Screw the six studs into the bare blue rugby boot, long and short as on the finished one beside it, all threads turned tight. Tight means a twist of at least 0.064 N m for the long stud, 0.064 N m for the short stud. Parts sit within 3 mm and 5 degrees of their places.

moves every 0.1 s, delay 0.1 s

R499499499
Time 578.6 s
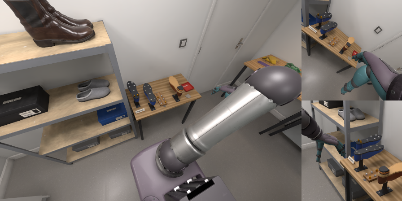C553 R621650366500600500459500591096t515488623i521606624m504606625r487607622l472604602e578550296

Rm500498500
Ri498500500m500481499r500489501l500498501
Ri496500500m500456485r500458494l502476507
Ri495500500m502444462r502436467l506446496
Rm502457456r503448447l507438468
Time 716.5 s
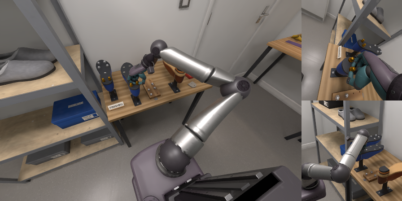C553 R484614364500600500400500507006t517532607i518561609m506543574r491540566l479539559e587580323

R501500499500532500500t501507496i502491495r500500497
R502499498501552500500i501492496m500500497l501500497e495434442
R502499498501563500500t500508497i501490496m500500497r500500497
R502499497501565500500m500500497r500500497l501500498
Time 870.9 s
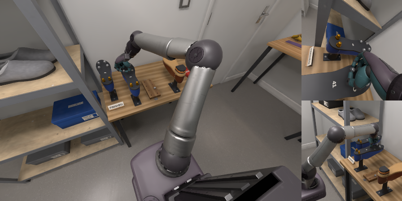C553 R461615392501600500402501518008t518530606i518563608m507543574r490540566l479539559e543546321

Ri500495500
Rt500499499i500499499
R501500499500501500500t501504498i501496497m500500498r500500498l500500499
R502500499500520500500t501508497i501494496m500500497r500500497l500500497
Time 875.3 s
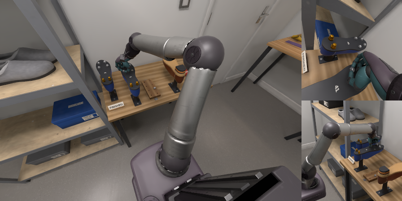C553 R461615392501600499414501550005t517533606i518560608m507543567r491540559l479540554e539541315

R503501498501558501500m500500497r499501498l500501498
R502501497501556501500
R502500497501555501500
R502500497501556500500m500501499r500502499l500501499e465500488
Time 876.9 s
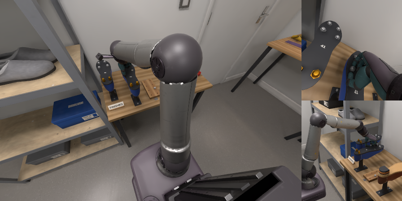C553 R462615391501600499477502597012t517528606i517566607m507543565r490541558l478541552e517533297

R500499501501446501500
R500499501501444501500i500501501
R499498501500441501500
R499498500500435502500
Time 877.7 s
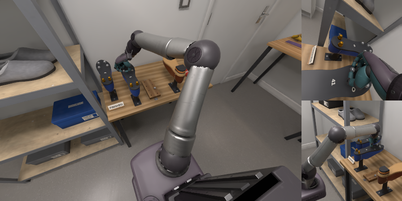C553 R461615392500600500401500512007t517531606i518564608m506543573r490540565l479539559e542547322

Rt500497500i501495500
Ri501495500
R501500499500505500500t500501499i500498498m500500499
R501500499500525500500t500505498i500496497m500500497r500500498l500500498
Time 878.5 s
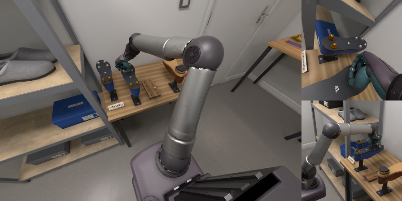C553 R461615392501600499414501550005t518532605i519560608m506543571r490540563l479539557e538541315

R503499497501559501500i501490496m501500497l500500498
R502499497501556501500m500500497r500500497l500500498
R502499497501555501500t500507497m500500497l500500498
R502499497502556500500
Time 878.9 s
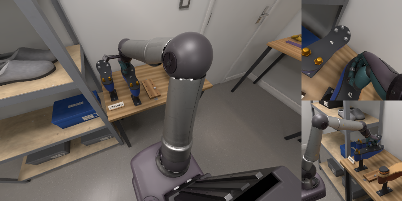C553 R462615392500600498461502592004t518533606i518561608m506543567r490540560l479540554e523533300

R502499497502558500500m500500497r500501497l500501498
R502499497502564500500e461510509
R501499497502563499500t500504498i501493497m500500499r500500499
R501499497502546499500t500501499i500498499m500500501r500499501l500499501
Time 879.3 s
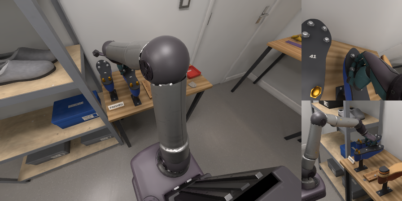C553 R462615391499600499525501597004t518533606i518561608m506543564r491541557l479541552e512534297

R501499498501526499500t500498500i500502500m500500502
Rt500496501i500504500r500500502
Rt499494501i499505500r500500501
Rt500497500
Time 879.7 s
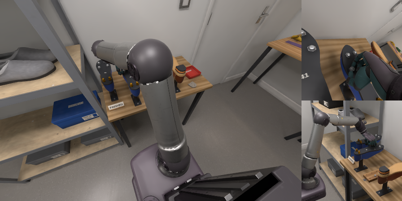C553 R462615391500600500553500585008t518530606i518564608m506543566r491540559l478540553e504537301

Rt500498500m500500503r500500502l500500502
Rm500500505r500500503
Rt499499500i500500499m500500506r500500504l500501504
R501499499500493500500m500500505r499501503l500500503
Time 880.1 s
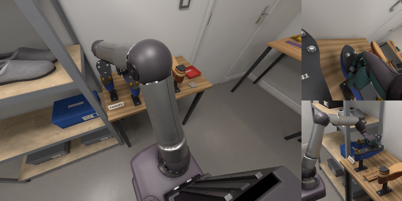C553 R462615391500600500554500584013t518528606i517567608m506543568r491540561l478540554e504537301

R502499500500473500500r499501503l500500503
R502499501500453500500m500500502r500500502
R502499501500443500500r500500502
R501499500500441501500l501500501
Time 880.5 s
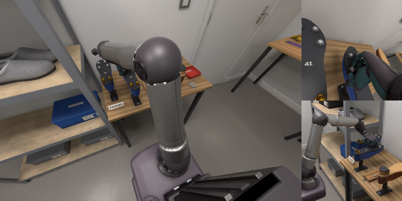C553 R462615391500600499525501597013t517527606i517567608m506543573r490540565l478540558e509535299

R501499500501443501500r500500501
R501498501501445501500
R501498502502447501500l500499501
R500499502501446501500i500500501e543510530
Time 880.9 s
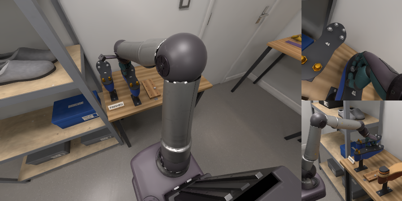C553 R462615391501600498463502593013t517527606i517567607m506543574r490540566l479540559e520533298

R500499501501444501500
R500498501500441501500
R500498500500435502500
R500498500500435502500t500505500i500496501
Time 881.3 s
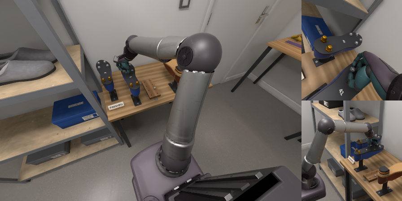C553 R461615392502600500416502554013t517527606i517566607m506543574r490540566l478539560e533537308

R501498500500452502500
R501498500500472502500i501495500
R501499499t500498500i501495500
Ri501495500
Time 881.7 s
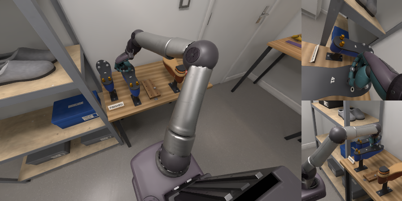C553 R461615392500600501400500507007t517531606i518562608m506543574r490540566l478539560e542547323

Rt500498500i500499500
R501499499499504500500t500503499i500497498m500500499r500500499l500500499
R502500499500523500500t501508498i501494496m500500497r500500497l501500497
R502500499500543500500t501509496i501492495
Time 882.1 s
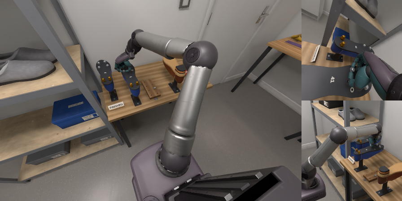C553 R461615392500600500400500508007t517530606i518560608m506543573r490540566l478539559e542548324

R503499498500557500500t501507497m500500497r500500497l501501497
R503500498500562500500t501508497i502490495m500500497r500500497l501501497
R503499498501560501500m500500497
R502499497501557501500m500500497r500500497l500500498
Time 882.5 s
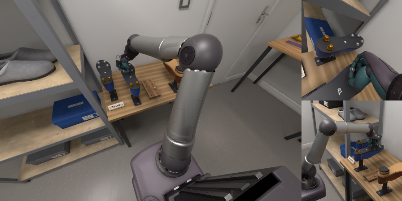C553 R461615392501600499422502562005t518532606i518560608m507543569r490540562l479540555e534538310

R502499497501554501500m500500497r500500497l500500498
R502499497501553501500
R502499497501553500500m500500497r500501498l500501498
R502499497501557500500e465503495
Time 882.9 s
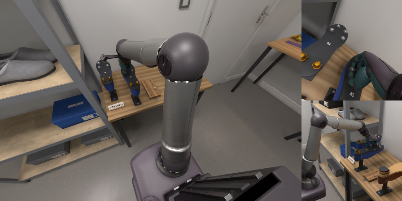C553 R462615392500600499471501596004t518533606i518561608m507543566r490540559l479540553e521533298

R501499497501562500500
R501499497502566499500m500501498r499501499l500501499
R501499497502567499500t499506498i501491496m500501499
R500499497502552499500t500502499i501496499r500500499
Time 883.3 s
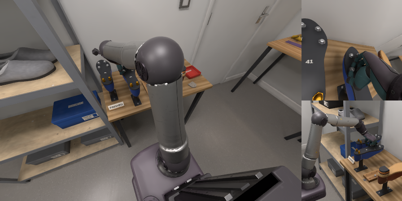C553 R462615391499600499537502593005t519533606i518561608m507544563r490541557l478541552e509534298

R501499497501530499500t500499500i500501500m500499501r501499501l500499501
R501499498501497499500t500497500i500503500
R501499499500468499500t500495500i500505499
R502499500500448500500i500504500
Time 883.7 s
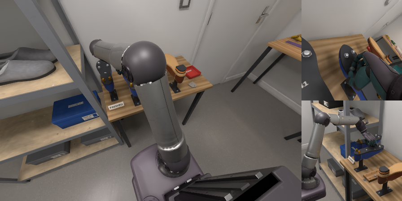C553 R462615391500600500560500580007t519531606i518563608m507543564r491540558l478540552e501538301

R502499501500439500500
R501499501500438500500t499499500i499502500m500500505r500500502l501499502
R500499501501441500500m500500506
R500499501501444501500l501499502
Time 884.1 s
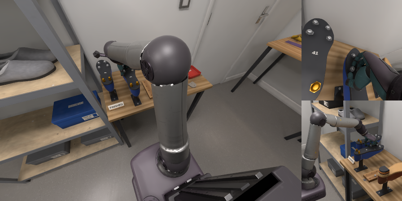C553 R462615391501600498501502600012t518527606i518566608m507543566r491540559l479540553e512533297

R501499501501447501500r499500502l500500502e539502515
R501499501501448501500
R501499501501446501500r499500502
R500498501501442501500r500500501l500500501
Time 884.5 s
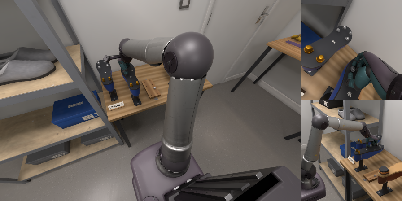C553 R462615391501600499445502583013t518527606i517566607m507543570r490540561l479539556e524533300

R499498501500438501500
R499498500500436502500t500501500i500500501m500500503r500500503l500500503
R500498500500447502500t500505501i500496501m500500504r500500504l500500503
R501498500500466502500t500505500
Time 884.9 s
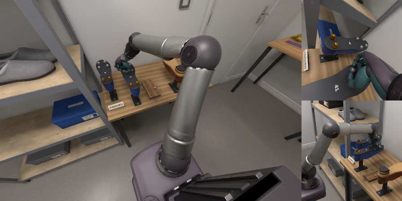C553 R461615392502600500408502539013t518527606i517567607m507543570r490540563l478539557e537541315

Rt500504500i501495500
Rt500498500i501494500
Rt500497500i501494500
Rt500498499i500499499
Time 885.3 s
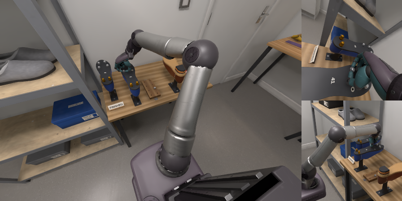C553 R461614392500600500401500510006t518531607i518561608m507543574r490540566l478539559e541546322

Rt500503498i500497497m500500499r500500499
Rt500508497i501494495m500500497r500500497l501500497
Rt501509497i502492496
Rm500500497r500500497
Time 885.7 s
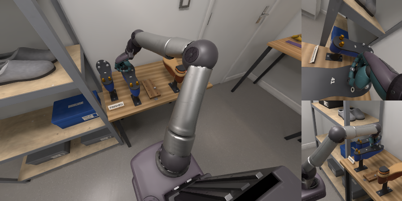C553 R461615392500600500401500510005t518532605i518560607m507543572r490540564l479539558e541547323

R501500499500514500500t501508497i502490496m500500497r500500497l501501498
R501500498500536500500i501490495m500500497l501501498
R502501498500553500500m500500497r500500497l500500498
R502501498501560500500m500500497r500500497l500500498
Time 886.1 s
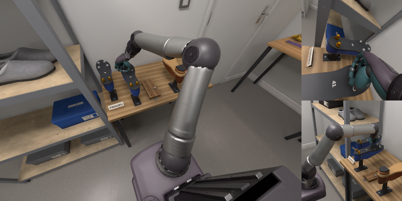C553 R461614392501600500405501531005t518532606i518560608m507543568r490540561l479540555e539544319

R502501498501560501500
R502501498501558501500m500500497r500501497l500501498
R502501497501555501500
R502501497501554501500
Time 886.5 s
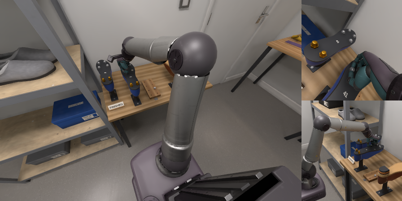C553 R461615392501600499443501582005t518533606i518560608m507543565r490541558l479541553e527534303

R502500497501554501500m500501499r499501499l500501499
R502500497502556500500e466502493
R502500497502561500500
R501500497502567499500m500501499r500502499
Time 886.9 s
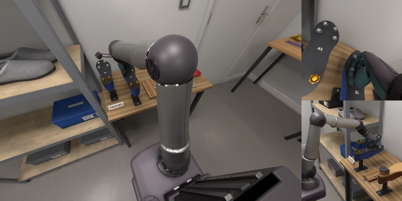C553 R462615391500600498500502600005t518533606i518561608m507544563r490542557l478542551e515533296

R501500497502559499500t500504499i501494498r500501500
R501500497502540499500t499500500i500499500m500499500r500499500
R501500498501508499500t500498501i500502500m500499501
R501500499500474500500t500495501i500504500r500499500
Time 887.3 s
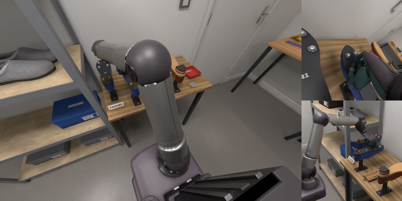C553 R462615391500600500554500584005t518533606i518561608m507544563r490542556l478542551e504536299

R501500500500451500500t500494501i499505499
R502499500500442500500t500497500
R501499500500441500500t500499499
R501499501501443500500
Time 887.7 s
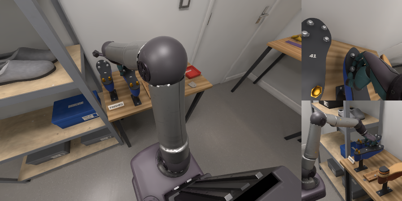C553 R462615391500600499509501600013t518527607i517566607m507544564r490541556l478542551e510534297

R501499501501446501500i500500501
R501499502501448501500
R500499501501447501500e542509529
R500499501501445501500
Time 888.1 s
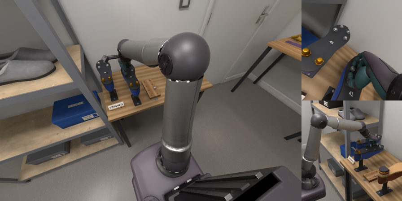C553 R462615391501600499451502587012t518528606i517566607m507544564r490541556l478542551e521533298

R500499501500441501500
R499499500500435501500
R499498500500440502500t499505501i500496501m500500511r500499510l501497508
R501498500500458502500
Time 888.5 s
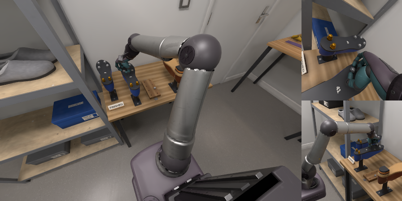C553 R461615392502600500412502547012t518528606i518565607m507544564r490541556l478542551e535539312

Ri500495500
R501499499t500498500i501495500
Ri500499500
Rt500501498i500497498m500500499r500500499
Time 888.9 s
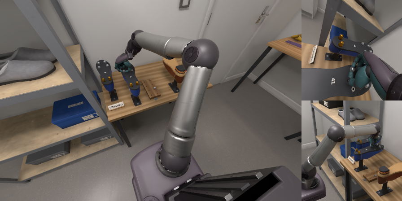C553 R461615392500600501401500513007t518530607i518561608m507544574r490540566l479539559e540545321

R501500499500510500500t500506497i501494496m500500497r500500497l500500498
R501500499500532500500t501509496i502491495l501500497
R502500498500551500500m500500497r500500497
R502499498500559500500t501508497i502491496m500500497r500500497l501501497
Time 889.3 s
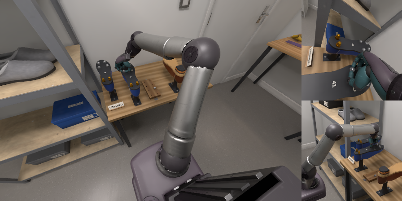C553 R461615392501600500405501530005t518532605i518560607m507544572r490540564l479539557e539543318

R503499497501560501500m500500497r500500497
R502499497501557501500m500500497r500500497l500500498
R502499497501555501500m500500497r500500497l500500498
R502499497501554501500
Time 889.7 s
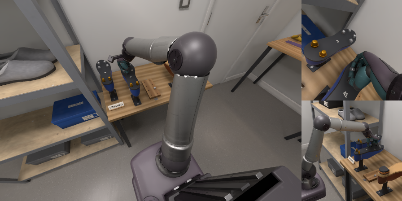C553 R462615392501600499437501577005t518533606i519561608m507544569r490540561l479540555e527534302

R501499497501555500500m500500497r500501497l500501498
R501499497501556500500
R501499497502559500500m500500497
R501499497502565499500m500501498r500501499l500501499e459513512
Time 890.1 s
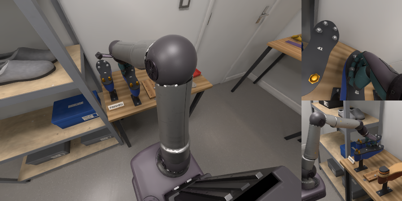C553 R462615391500600498499502600005t518533606i519561608m507544565r490541557l479540552e514533296

R500499497502562499500t500504498i500494497m500500499
R500499498501544499500t500501500i500499500m500500501r500500501l500500501
R501499498501524499500t500498500i500502500r500499501l500499501
Rt500496500i501504500
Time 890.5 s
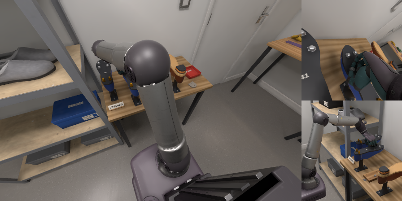C553 R462615391500600500556500583005t518533606i518561608m507544564r490541557l478541552e503537299

Rt500495501i500504499
Rt500497500i500503500
Rt499498500i499502500m500499504r500500502l500500502
Ri499501500m500500506r500500504l501498503
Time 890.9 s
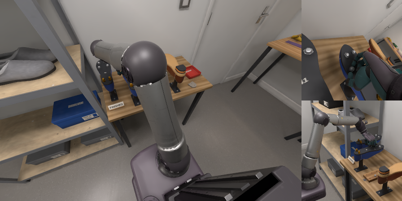C553 R462615391500600500560500580012t518528606i519566608m507544565r490540558l478540553e501537300

Rm500499507r500499504l501499505
R501499500500492500500m499500505r500500502
R501499500500470500500m499500504r500500502l500501503
R501499501500451500500r500500502l500500502
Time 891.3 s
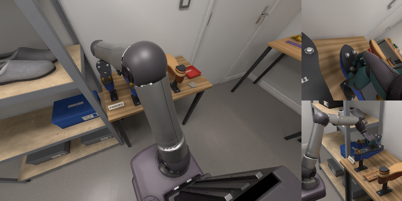C553 R462615391500600500556500583012t517528606i518566608m506543572r491540562l479539557e502537300

R502499500500441500500l500500502
R501499500500440500500r500500502
R501499500501442501500i499500500
R501499501501444501500
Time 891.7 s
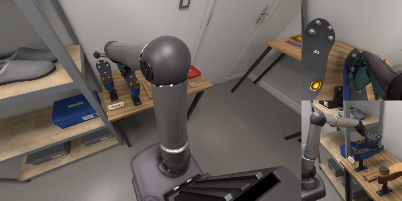C553 R462615391501600498497502600012t517528606i518566607m506543574r491540565l479539559e512533296

R501499501501446501500r499500501
R501499502501447501500
R500499502501446501500e544513535
R500499501501443501500
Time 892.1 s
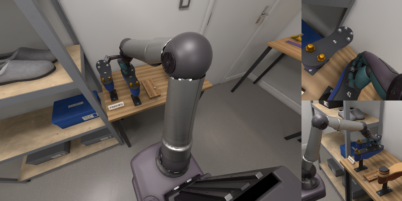C553 R462615391501600499441502581012t517528606i517566607m506543574r490540566l479539560e523533300

R500499500500437502500i499501501
R500498500500436502500t500505500i500496501
R501498500500450502500
R501499500500469502500
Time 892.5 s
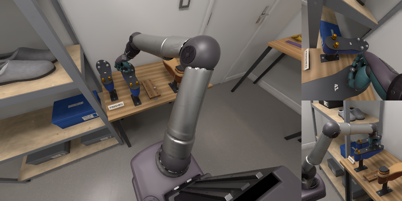C553 R461615392502600500406501535012t517528606i517566607m506543574r490540566l479539560e536541315

R501499499t500498500i501495500
Ri501495500
R501499499500498500500t500497500i501495500
R501500499500504500500t500501500i500498499
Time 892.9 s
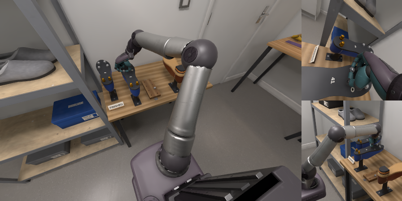C553 R461615392500600500400500509008t517529606i518561608m506543574r490540566l479539560e540546322

R502500499500525499500t500505498i500496497m500500498r500501498l500500498
R502500499500546500500t501509497i501493495m501500497r500500497l501500497
R503500498500558500500i502492495
R503499498500561500500t501508497i502490495m500500497r500500497l501501497
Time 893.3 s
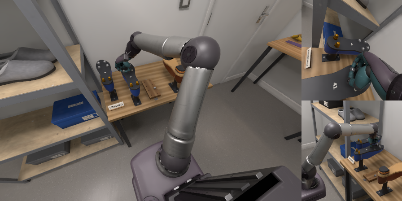C553 R461615392501600500407501537005t517532606i518560608m506543572r490540563l479539558e538542317

R503499498501559501500m500500497r500500497
R503499497501556501500i501490496m500500497l501500498
R502499497501554501500m500500497r500501497l500500498
R502499497501554500500m500500497l500500498
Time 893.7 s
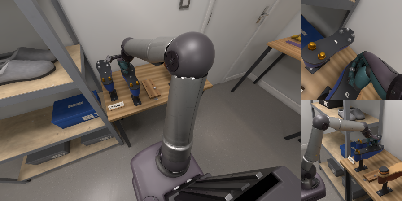C553 R462615392501600499442501581005t518533606i518561608m506544569r490540561l479540555e525533301

R502499497501556500500
R502499497502559500500i502489495m500500497r500501498l500501498
R502499497502564500500
R501499497502566499500t500505498i502492496
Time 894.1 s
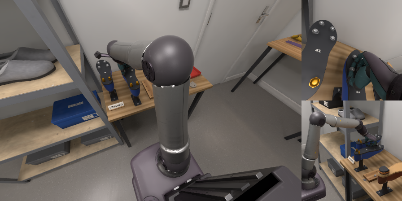C553 R462615391500600498498502600004t518533606i518561608m507544565r490541558l478540553e513533295

R501499497502550499500t500502499i501497499m500500501r500500501l500499501
R501499498501526499500t500499500i500501500m500500502l500499501
R501499499500490500500t500496500i499503500
R502499500500460500500t500494501i499505500
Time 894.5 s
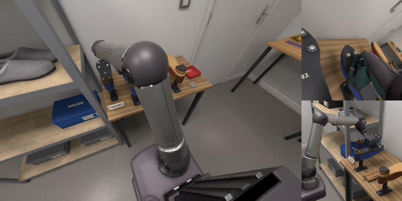C553 R462615391500600500553500585006t519532606i518562609m506544565r490541558l478540553e502536298

R502499500500445500500
R501499500501441500500t499498500i499504500
R500500500501443500500e538493500
R500500501501445500500
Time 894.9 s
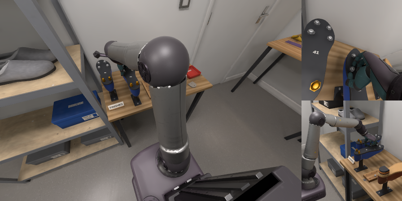C553 R462615391500600499499501600013t518527606i517566608m506544566r490541558l478540553e511533295

R501499501501447500500
R501499501501447501500
R500499501501445501500
R500499501500443501500
